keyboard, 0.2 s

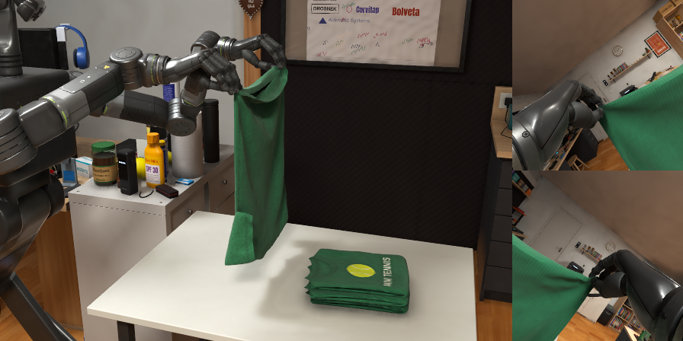R -48 219 1170, 77 62 -15, 61 -79 -11, 0, tips 18 47 122, 27 56 126, 4 52 125, -12 49 122, -28 51 110. L 54 220 1469, 70 62 -35, -55 79 28, 0, tips 17 -46 121, 23 -58 126, 4 -56 125, -12 -51 122, -28 -53 109. Base. Camera 1531, 0 32 95, 100 0 0

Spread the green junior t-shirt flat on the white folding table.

R> d13 s5 L> d13 f1 s4 B -12 0 0.0
